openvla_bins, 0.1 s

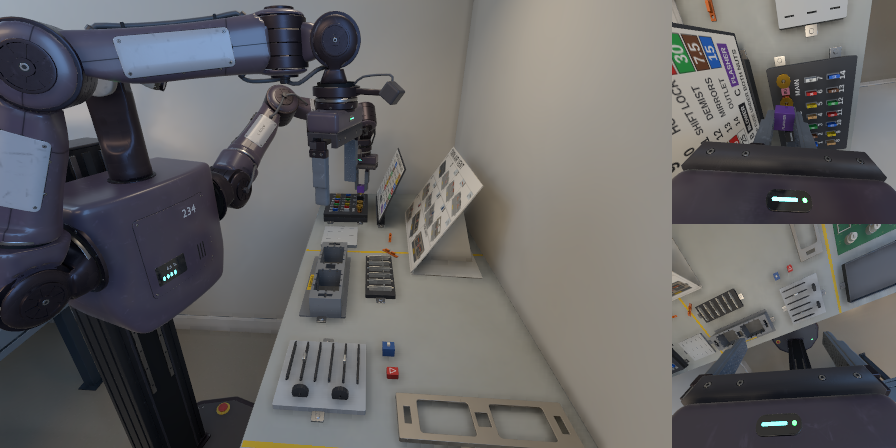R 3 -65 558, 2 90 43, -38 40 -83, 110. L 95 -140 1262, 2 90 43, -95 -12 29, 26. Base. Camera 536, -2 -90 -43

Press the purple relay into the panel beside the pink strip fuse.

128 128 128 128 128 128 255 128 135 140 128 114 122 2 128 128 128
